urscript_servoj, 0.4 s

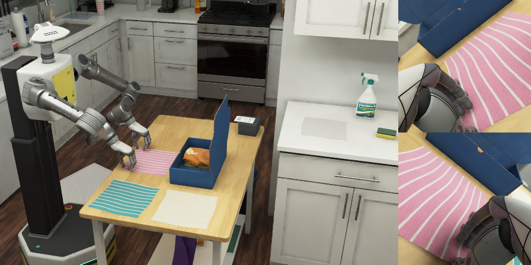R joints 78 42 -123 132 15 -80 135, 472 -97 16, 0 -1 -100, 100 -3 0, 23, tips 15 29 135, 25 68 135, 6 68 135, -11 67 131. L joints 38 43 -79 130 7 -90 90, 480 104 16, -1 0 -100, -100 3 1, 25, tips 15 -27 135, 25 -69 135, 7 -67 135, -11 -66 132. Torso joints 740. Base. Camera 1264 -2031 1245, -19 87 -45, 98 21 0
servoj([1.3601, 0.7254, -2.1477, 2.3031, 0.2553, -1.3985, 2.3504]) # right
rq_move(199) # right
set_thumb([0.015, 0.029, 0.135]) # right
set_index([0.025, 0.068, 0.135]) # right
set_middle([0.006, 0.068, 0.135]) # right
set_ring([-0.011, 0.067, 0.131]) # right
servoj([0.6610, 0.7584, -1.3729, 2.2697, 0.1225, -1.5636, 1.5749]) # left
rq_move(193) # left
set_thumb([0.015, -0.027, 0.135]) # left
set_index([0.025, -0.069, 0.135]) # left
set_middle([0.007, -0.067, 0.135]) # left
set_ring([-0.011, -0.066, 0.132]) # left
set_torso([0.740])
set_base([0.000, 0.000, 0.0000])

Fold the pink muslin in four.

servoj([1.3607, 0.7294, -2.1428, 2.2822, 0.2608, -1.3778, 2.3391]) # right
rq_move(241) # right
set_thumb([0.016, 0.037, 0.134]) # right
set_index([0.025, 0.060, 0.136]) # right
set_middle([0.006, 0.059, 0.135]) # right
set_ring([-0.011, 0.059, 0.132]) # right
servoj([0.6654, 0.7565, -1.3664, 2.2458, 0.1275, -1.5441, 1.5683]) # left
rq_move(231) # left
set_thumb([0.016, -0.035, 0.134]) # left
set_index([0.025, -0.062, 0.135]) # left
set_middle([0.007, -0.059, 0.135]) # left
set_ring([-0.011, -0.057, 0.132]) # left
set_base([0.000, 0.000, 0.0001])
